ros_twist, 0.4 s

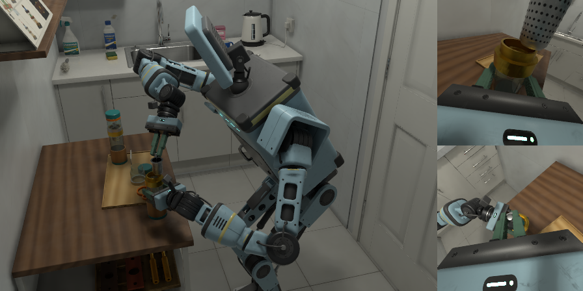R 466 43 250, 50 56 -66, 74 -67 0, 13. L 486 32 107, 29 -94 -15, -96 -30 -1, 58. Base. Camera 776 1268 939, -35 -81 -47, -91 41 -2

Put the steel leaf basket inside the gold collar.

right_twist: {linear: {x: 0.039, y: -0.011, z: -0.036}, angular: {x: 0.07, y: 0.16, z: 0.00}}
right_gripper: {position: 0.008}
left_twist: {linear: {x: 0.000, y: 0.000, z: 0.000}, angular: {x: 0.00, y: 0.00, z: 0.00}}
left_gripper: {position: 0.047}
cmd_vel: {linear: {x: 0.000, y: 0.000}, angular: {z: 0.000}}
